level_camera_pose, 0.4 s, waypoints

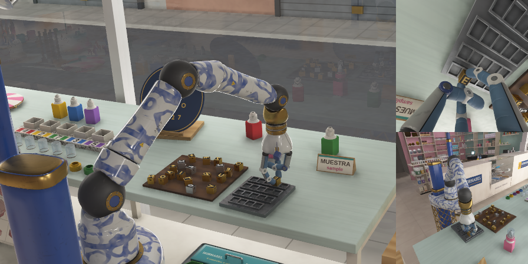R 158 897 1718, -1 100 1, -82 -1 58, 28, tips 0 28 103, 17 8 147, -17 8 146. Base. Camera 938, -3 39 92, 100 9 0
R539724680499600501418499558028t500500500i500500500m500500500 B500500500

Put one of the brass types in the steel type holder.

R539725680500600501418499558013t500500499i495501496m504501496
